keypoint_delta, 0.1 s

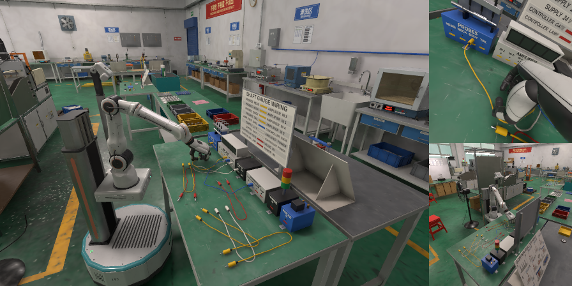R -99 725 1279, -8 98 17, 96 3 27, 9, tips 24 45 154, 25 89 156, 9 62 105, -14 57 94, -30 56 85. Base. Camera 1554, 0 42 91, 100 0 0

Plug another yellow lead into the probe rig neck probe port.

R500475490491499502498498512t499500500i500500500m500500500r500500500l500500500 B500500500
